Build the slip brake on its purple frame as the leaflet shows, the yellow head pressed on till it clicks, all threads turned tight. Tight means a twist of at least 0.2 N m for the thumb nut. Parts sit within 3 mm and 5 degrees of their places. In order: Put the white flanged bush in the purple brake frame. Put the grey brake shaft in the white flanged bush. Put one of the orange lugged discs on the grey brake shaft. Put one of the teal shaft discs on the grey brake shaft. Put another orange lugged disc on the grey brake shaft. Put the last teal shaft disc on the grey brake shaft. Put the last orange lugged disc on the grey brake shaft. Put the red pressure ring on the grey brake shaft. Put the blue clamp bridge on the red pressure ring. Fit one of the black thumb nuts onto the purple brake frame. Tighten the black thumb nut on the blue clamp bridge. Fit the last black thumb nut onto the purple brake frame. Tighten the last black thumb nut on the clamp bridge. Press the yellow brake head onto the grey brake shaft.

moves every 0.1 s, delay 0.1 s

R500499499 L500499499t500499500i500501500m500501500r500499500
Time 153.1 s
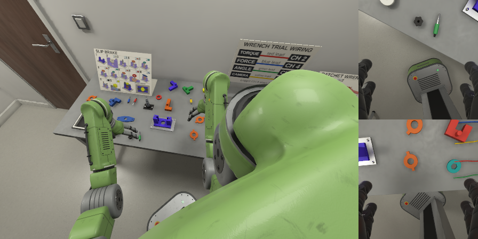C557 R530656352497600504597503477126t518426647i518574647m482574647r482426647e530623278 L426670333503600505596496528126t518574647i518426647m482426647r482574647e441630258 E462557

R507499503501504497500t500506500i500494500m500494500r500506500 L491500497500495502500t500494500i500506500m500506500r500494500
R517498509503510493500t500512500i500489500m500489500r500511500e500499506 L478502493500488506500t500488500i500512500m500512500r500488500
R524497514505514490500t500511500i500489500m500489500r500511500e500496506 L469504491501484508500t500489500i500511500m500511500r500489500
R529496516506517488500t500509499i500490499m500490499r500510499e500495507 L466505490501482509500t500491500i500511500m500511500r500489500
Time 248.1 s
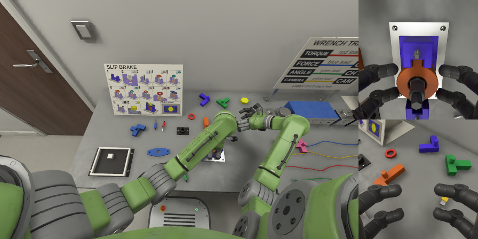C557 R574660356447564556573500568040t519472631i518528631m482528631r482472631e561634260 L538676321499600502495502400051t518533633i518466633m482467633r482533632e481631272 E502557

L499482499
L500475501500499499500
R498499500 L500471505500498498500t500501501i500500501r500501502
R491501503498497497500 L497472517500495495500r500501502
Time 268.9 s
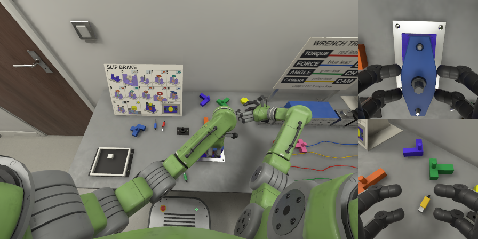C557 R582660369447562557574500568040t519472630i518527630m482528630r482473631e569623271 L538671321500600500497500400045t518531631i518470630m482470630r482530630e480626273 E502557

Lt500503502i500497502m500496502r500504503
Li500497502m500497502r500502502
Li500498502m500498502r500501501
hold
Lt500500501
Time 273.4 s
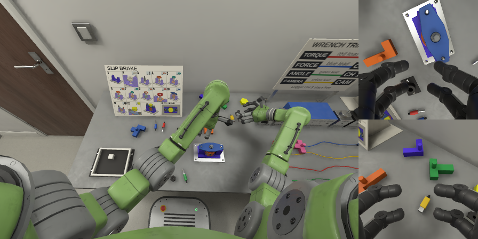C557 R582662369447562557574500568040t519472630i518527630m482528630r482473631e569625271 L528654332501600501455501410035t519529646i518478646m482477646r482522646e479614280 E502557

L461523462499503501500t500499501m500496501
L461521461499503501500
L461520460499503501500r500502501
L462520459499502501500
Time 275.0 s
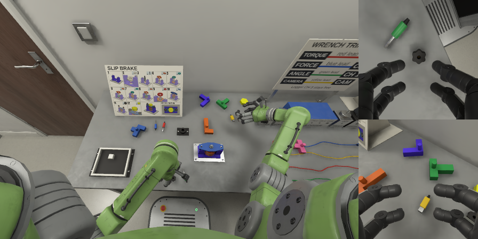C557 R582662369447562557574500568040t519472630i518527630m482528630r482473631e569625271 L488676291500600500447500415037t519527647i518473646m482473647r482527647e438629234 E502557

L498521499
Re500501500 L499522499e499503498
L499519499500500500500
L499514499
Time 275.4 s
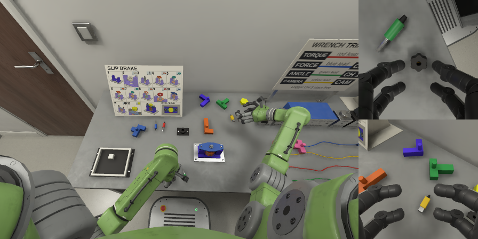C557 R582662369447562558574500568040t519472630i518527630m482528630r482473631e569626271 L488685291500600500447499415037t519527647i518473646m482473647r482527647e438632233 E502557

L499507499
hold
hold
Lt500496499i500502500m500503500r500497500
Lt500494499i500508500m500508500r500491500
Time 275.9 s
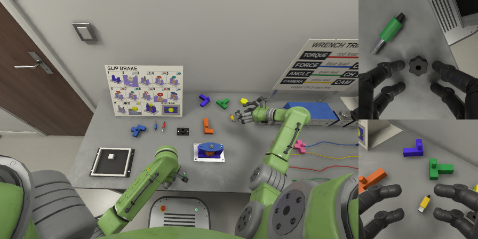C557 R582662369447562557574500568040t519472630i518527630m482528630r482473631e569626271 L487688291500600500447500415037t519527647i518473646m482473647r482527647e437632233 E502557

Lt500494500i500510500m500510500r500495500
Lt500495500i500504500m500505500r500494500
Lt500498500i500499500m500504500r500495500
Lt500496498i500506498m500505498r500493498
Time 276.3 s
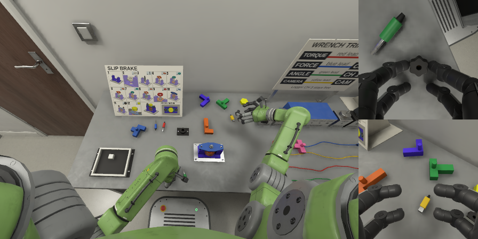C557 R582662369447562557574500568040t519472630i518527630m482528630r482473631e569626271 L487688291500600500447500415025t519521647i518479647m482482647r482519647e437632233 E502557

Lt500493497i500514495m500511495r500489495
Lt500490496i500519493m500514494r500486494
Li500516494r500490496
Lt500488496i500516494r500494498
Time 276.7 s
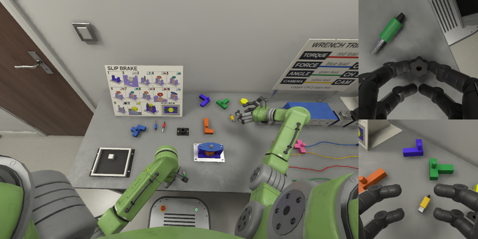C557 R582662369447562557574500568040t519472630i518527630m482528630r482473631e569626271 L487688291500600500447500415022t519520646i518482646m482493642r482507642e437632233 E502557

Lt500492498i500511497m500500501r500501501
Lt500495499i500507499m500495503r500505503
Lm500496502r500504502
L500499500i500508498
L501493501
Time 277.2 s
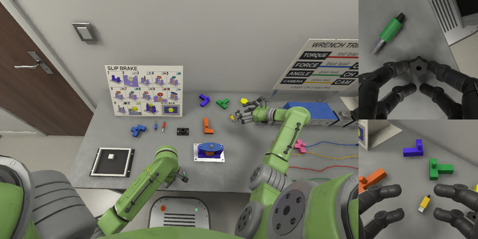C557 R582662369447562557574500568040t519472630i518527630m482528630r482473631e569626271 L487688291500600500447500415023t519520647i518481647m482490644r482510644e437632233 E502557

L503486504500499500500
L510483512500496500500
L518481521500494500500
L526477530500492500500
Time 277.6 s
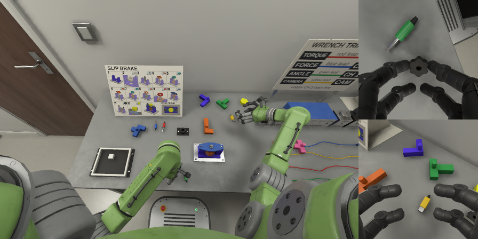C557 R582662369447562558574500568040t519472630i518527630m482528630r482473631e569626272 L491682295500600500450500413023t519520647i518481647m482489644r482511644e440631236 E502557

L532474535500491500500
L535473537500490500500
L536473538500490500500t500494498i500509497m500501500r500499500
L536473538501490500500
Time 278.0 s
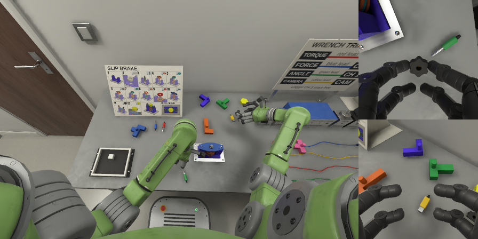C557 R582662369447562557574500568040t519472630i518527630m482528630r482473631e569626271 L505671310499600499463499407023t519520647i518481647m482489644r482511644e454627252 E502557

L536474538501490499500t500493498i500511497m500502499r500498499
L538474537501489499500t500491497i500512496m500504498r500497498
L539474536501486499500t500490497i500514495m500505498r500495498
L537477529501482499500t500489496i500515494m500505498r500495498e533479532
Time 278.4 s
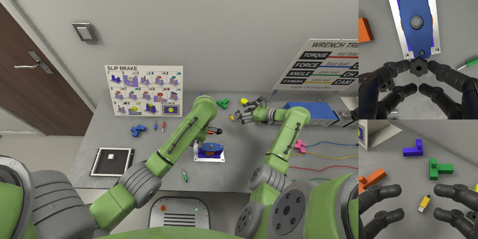C557 R582662369447562558574500568040t519472630i518527630m482528630r482473631e569626271 L521660327499600499478499402022t519520647i518481647m482492643r482508643e470617270 E502557

L532482520501477499500t500488496i500517494m500505498r500495498
L514493500501474499500
L495504481501474499500
L480514471501480500500
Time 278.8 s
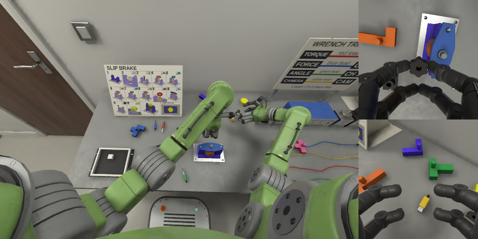C557 R582662368447562557574500568040t519472630i518527630m482528630r482473631e568626270 L531654331499600499513499401022t519519646i518481647m482494643r482507643e479608278 E502557

L476516470501487500500
L479515477500493500500
L485511485500496500500
L493506493t500491497i500514495m500502499r500498499
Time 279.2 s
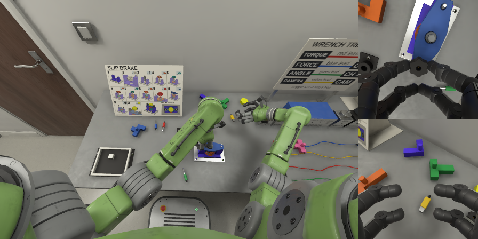C557 R582661369447562558574500568040t519472630i518527630m482528630r482473631e569626271 L523660322500600500531500405022t519519646i518481647m482494643r482507643e471613269 E502557

L498502497t500494498i500509497m500497501r500503501
Lt500495499i500507498m500495502r500504502
Lt500495498
Lm500498501
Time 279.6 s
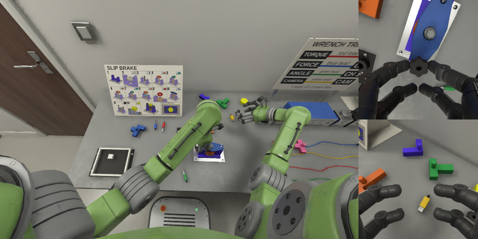C557 R582662369447562557574500568040t519472630i518527630m482528630r482473631e569626271 L522661320500600500531500405023t519520647i518481647m482491644r482509644e469614266 E502557

Lr500501500
L498500499
L498500499
L498499499
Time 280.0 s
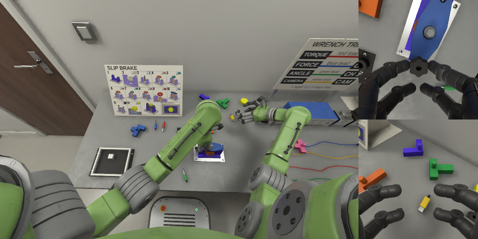C557 R582662369447562557574500568040t519472630i518527630m482528630r482473631e569626271 L522662320500600500531500405023t519520646i518481647m482489644r482511644e469614266 E502557

hold
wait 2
L500503499
L500507500500500499500
L500507500
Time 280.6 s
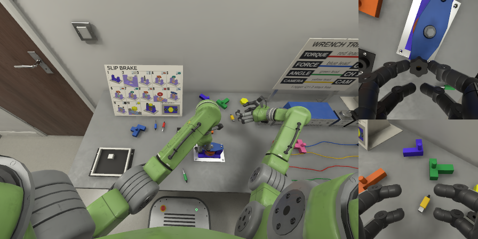C557 R582662369447562557574500568040t519472630i518527630m482528630r482473631e569626271 L522662320500600500531500405023t519520646i518481647m482489644r482511644e469614266 E502557

L500505499
L499504499
L499503499500501500500
L499502500500507500500
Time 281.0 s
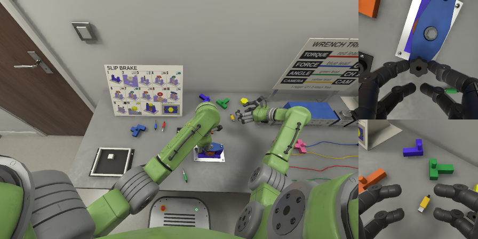C557 R582662369447562557574500568040t519472630i518527630m482528630r482473631e569626271 L522665320500600500531500405023t519520646i518481647m482489644r482511644e468616266 E502557

Re500495501 L499501501500515500500e502507503
L498501502500518500500t500494498i500510496m500502499r500498499
L498501502500519500500t500493498i500512496m500503499r500497499
L499500502500519500500t500491497i500513495m500505498r500495498
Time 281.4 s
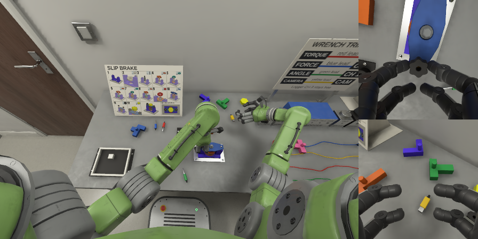C557 R582662369447562558574500568040t519472630i518527630m482528630r482473631e569625271 L522665321500600500514500401022t519519646i518481646m482490644r482510644e469618267 E502557

R499499499 L499500501500519500500t500490497i500514495m500505498r500495498
L499500501500519500500t500489496i500516494m500505497r500495497
L499500501500519500500i500517494m500505498r500495498
L500500502500518500500
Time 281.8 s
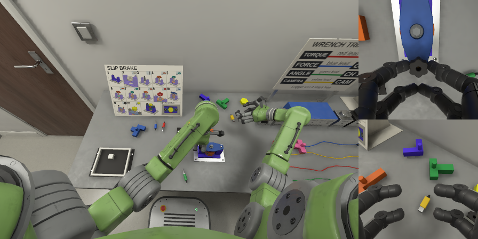C557 R582662369447562557574500568040t519472630i518527630m482528630r482473631e569625271 L522665322500600500486500401022t519519646i518481646m482494643r482507643e469619268 E502557

L500500501500517500500t500492498i500513496m500503499r500497499
L499500500500511500500t500497499i500504499m500501499r500499499
Lt500501500i500499500m500499500r500501500
Lt500501500i500499500m500499500r500501500
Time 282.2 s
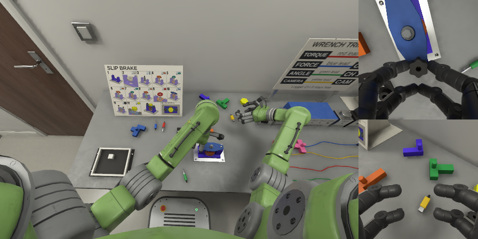C557 R582662369447562557574500568040t519472630i518527630m482528630r482473631e569625271 L522665323500600499463499407022t519519646i518481646m482493643r482507643e470620269 E502557

Lt500502500i500499500m500498500r500502500
Lt500502500i500498500m500497500r500503500
Lt500505500i500495500m500492501r500508501
Lt500503500i500495500m500488503r500512503
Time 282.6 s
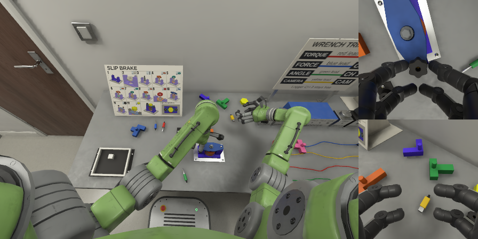C557 R582662369447562557574500568040t519472630i518527630m482528630r482473631e569625271 L522666323500600499463499407028t519522646i518478647m482491643r482510643e470620269 E502557

Li500498500m500488503r500512503
Lm500491502r500509502
L500499499r500505501
L503499498m500497501r500503501
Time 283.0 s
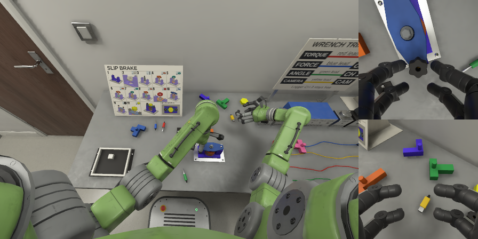C557 R582662369447562557574500568040t519472630i518527630m482528630r482473631e569625271 L522666323500600499463499407034t519525646i518475647m482478646r482522646e470620269 E502557

L506499496m500498501
L508499496
L507499496500498500500t500498500i500503500m500502500r500498500
L504499497500489500500t500495500i500505500m500505500r500495500
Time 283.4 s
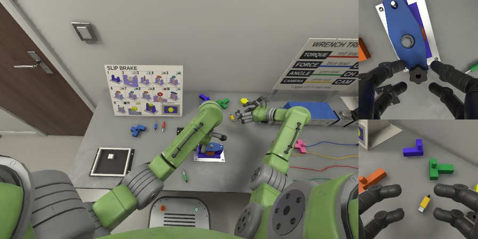C557 R582662369447562557574500568040t519472630i518527630m482528630r482473631e569625271 L525665322500600499464499407033t519524646i518475647m482476647r482524647e471619269 E502557

L501499498500479500500i500505500m500505500
L499499499500469500500t500496500i500505500m500505500r500495500e499499500
L498499499500462500500t500499500i500502500m500502500r500499500
L499499499500459500500t500496499i500507498m500507498r500493498
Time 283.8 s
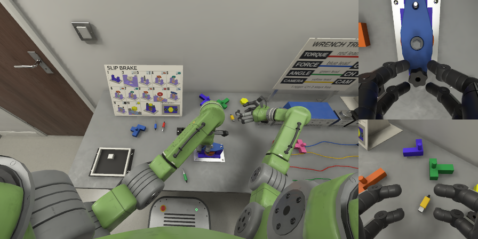C557 R582661369447562557574500568040t519472630i518527630m482528630r482473631e569624271 L526665322500600499499499400022t519519646i518481647m482481647r482519647e472617269 E502557

L499500499500459500500t500498500i500502500m500502500r500498500
L499500499501465500500t500498499i500503499m500503499r500497499
L499499499501473500500t500494498i500509497m500508497r500492497
L499499499500484500500t500499500i500502500m500502500r500499500
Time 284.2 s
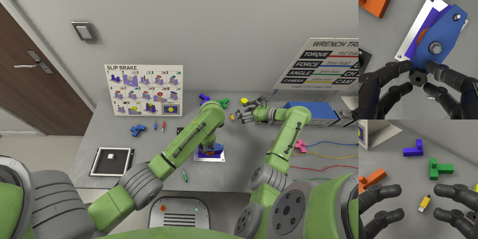C557 R582661369447562557574500568040t519472630i518527630m482528630r482473631e569624271 L526665321500600500552500415016t519516646i518485646m482485646r482515646e471615268 E502557

Lt500497499i500505498m500506498r500495498
Lt500503502i500494502m500495502r500505502
Li500495502
Lt500501501i500499502m500498502r500502502
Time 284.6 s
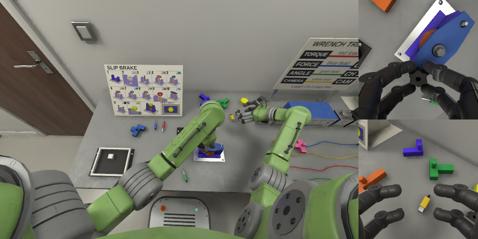C557 R582661369447562557574500568040t519472630i518527630m482528630r482473631e569624271 L526665322500600499560499420012t519515646i518486645m482487645r482513645e471614268 E502557

Lt500496500i500503501m500503501r500497501
Lt500495500i500505500
Lt500495500i500505500m500505500r500495500
Lt500495500i500505500m500505500r500495500
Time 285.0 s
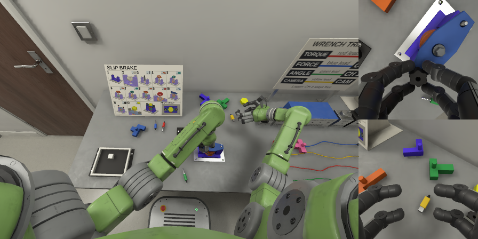C557 R582661369447562557574500568040t519472630i518527630m482528630r482473631e569624271 L526665322500600499560500420007t519512646i518488647m482488647r482512647e471614268 E502557

Lt500495500i500505500m500505500r500495500
Lt499500500i500506500m500503500r500495500
Lt499498499i500504498m500504498r500497499
Lt500493497i500511495m500511495r500490496
Lt500488495i500516492m500517492r500485492
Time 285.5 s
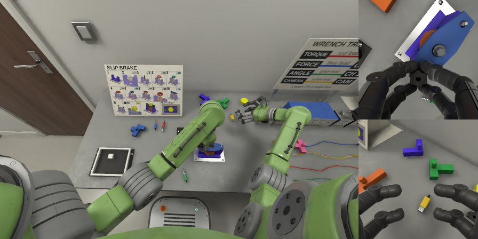C557 R582661369447562557574500568040t519472630i518527630m482528630r482473631e569624271 L526665322500600499560500420001t518509647i518492647m482492647r482508647e471614268 E502557

L499499499500502500500t500487494i500517491m500518491r500483491
L499499499500514499500m500516492r500484492
L499499498500528499500i500516492
Re500499501 L499499498501541500500t499492497i500514494m500513494r500487494e502509501
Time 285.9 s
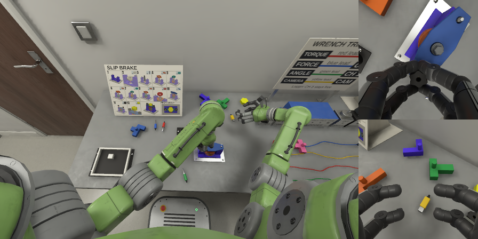C557 R582661369447562557574500568040t519472630i518527630m482528630r482473631e569624271 L526665321500600499548499412000t519506646i518494646m482495646r482506646e471614268 E502557

L500499499501550500500t499493497i500512495m500512495r500489495
L499498499500554500500t499492496i500514493m500513494r500487494
L499499499500555500500t500490495i500516492m500515492r500485492
L499499499500554500500i500517492m500516492r500484492
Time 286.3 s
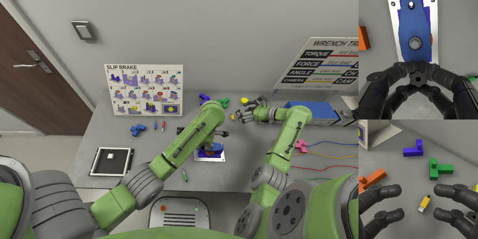C557 R582661369447562557574500568040t519472630i518527630m482528630r482473631e569623271 L526664322500600500476500403000t519506646i518494646m482494646r482506646e472617269 E502557

L499499498500554499500
L499499498500555499500
L499499499500555500500
L499499499500554500500
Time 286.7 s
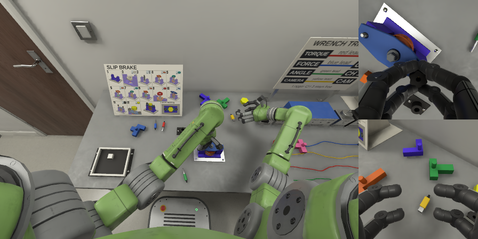C557 R582661369447562557574500568040t519472630i518527630m482528630r482473631e569623271 L526664321501600500412501452000t519505646i518494647m482495646r482506646e472620269 E502557

L499498498500554500500
L499499499500554500500
L499499499500555500500e501501501
L498498499501555500500
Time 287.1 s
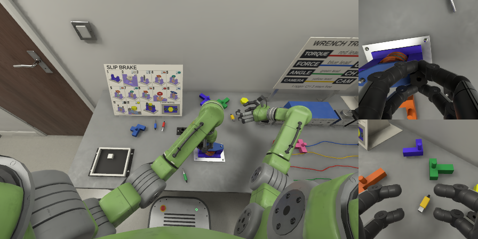C557 R582661369447562557574500568040t519472630i518527630m482528630r482473631e569624271 L526665321500600499405501530000t519502645i518496646m482495646r482506646e472623270 E502557

L498498499501554500500m500516492
Re501501501 L499499499500554500500e501499501
L499499499500554500500
Re501501501 L498498499500554499500i500515492e500498500
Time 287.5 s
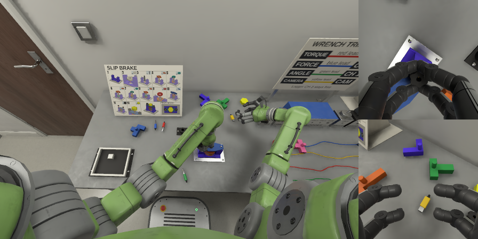C557 R582662369447562557574500568040t519472630i518527630m482528630r482473631e569624271 L526666321500600499456501590000t520502644i518496646m482495646r482506646e473625270 E502557

L499498499500555499500
L499499500501554500500
L499498499501554500500
L499498499501554500500
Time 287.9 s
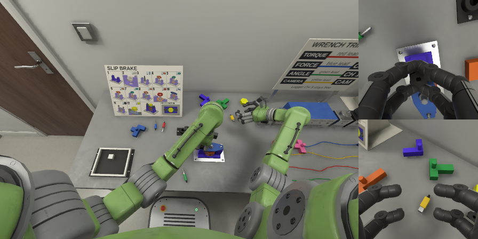C557 R582662369447562557574500568040t519472630i518527630m482528630r482473631e569625271 L526666321500600499536501593000t520502644i518495646m482495646r482506646e473626270 E502557

L499499500500553499500
L499498499500546499500t499498499i500509495m500509495r500490495
L499498499500536500500t499508501i500497498m500498499r500501498
L500499499500520500500t499513502i500489500m500490500r500509500
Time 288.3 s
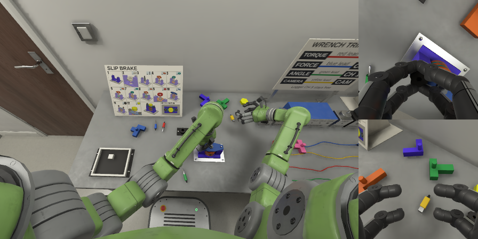C557 R582662369447562557574500568040t519472630i518527630m482528630r482473631e569625271 L526666321500600499589500546000t519503644i518496646m482495646r482507646e473629271 E502557

L500499499500504500500t499514502i500487501m500488501r500510501
L499499499500487500500t499512502i500488502m500488502r500510502
L498500499500472500500t500504501i500494501m500494501r500504501
L498500499500459500500t500499500i500499500m500499500r500501500
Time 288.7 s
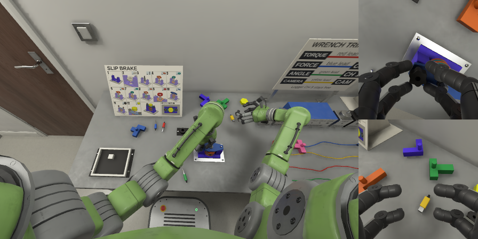C557 R582662369447562557574500568040t519472630i518527630m482528630r482473631e569625271 L526666321500600499588500548019t518518647i518483647m482483647r482517647e474629271 E502557

L499500499500451500500t500498500i500501500
L499500499500447500500
L499499499500446500500i500501500m500501500
L499499499500446500500
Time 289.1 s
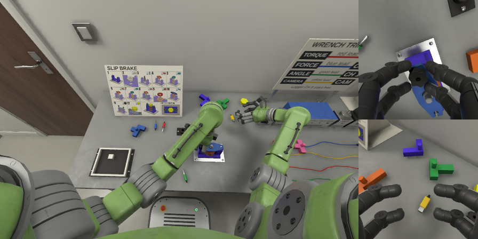C557 R582662369447562557574500568040t519472630i518527630m482528630r482473631e569625271 L526666321500600499532500595018t518517647i518483647m482483647r482517647e473626270 E502557

L499499499500446500500
L499500499500446500500
L499500499500446500500
L499499499500447500500
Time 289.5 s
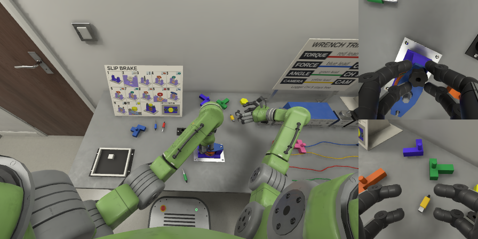C557 R582662369447562557574500568040t519472630i518527630m482528630r482473631e569625271 L526666322500600500453500588017t518517647i518483647m482483647r482517647e472622269 E502557

L499499499499447500500
L500499499499446500500
L499500499500446500500
L499499499500446500500
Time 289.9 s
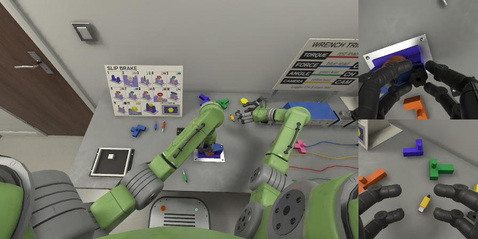C557 R582662369447562557574500568040t519472630i518527630m482528630r482473631e569625271 L526666321500600499404501528017t518517647i518483647m482483647r482517647e471617269 E502557

L499499499500446500500
L499499499500446500500
L499499499500446500500
L499499499500446500500
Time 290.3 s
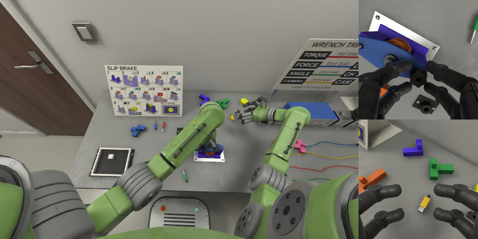C557 R582662369447562557574500568040t519472630i518527630m482528630r482473631e569625271 L526666321500600500414500449017t518517647i518483647m482483647r482517647e471613268 E502557

L499500499500446500500e501498501
Re501498501 L499499499500447500500e501504501
L499499499500447500500
L499499499500446500500e500498501
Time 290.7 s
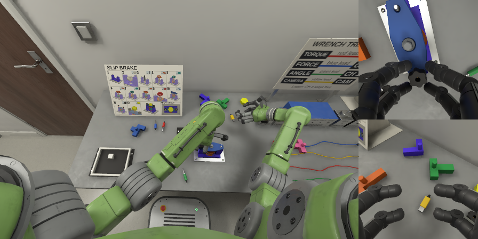C557 R582662369447562557574500568040t519472630i518527630m482528630r482473631e569625271 L526665322500600500477500403017t518517647i518483647m482483647r482517647e471611268 E502557

L498500499500446500500e501502501
L499499499500446500500e501501501
L499499499500447500500t500497500i500503500m500503500r500497500e501501501
L499499499500454500500t500495500i500505500m500505500r500495500
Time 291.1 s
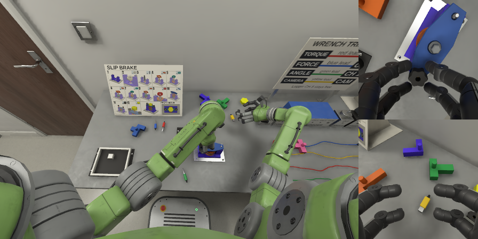C557 R582661369447562558574500568040t519472630i518527630m482528630r482473631e569624271 L526665321500600499555499416017t518517647i518483647m482483647r482517647e471610268 E502557

L499499499500465500500t500495500i500505500m500505500r500495500
L499499499500480500500t500495500i500505500m500505500r500495500
Lt500495500i500505500m500505500r500495500
L499500499t500494500i500505500m500505500r500495500
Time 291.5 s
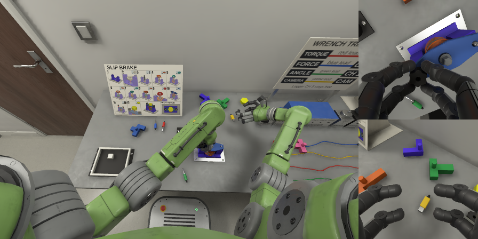C557 R582661369447562557574500568040t519472630i518527630m482528630r482473631e569624271 L526664321500600499585499447005t518510647i518489647m482489647r482511647e471608268 E502557

Lt500500499i500500499m500506500r500494500
Lt500496498i500505498m500504498r500495498
Lt500492496i500511495m500510495r500490495
L499500499500502500500t500490497i500514495m500512494r500488494
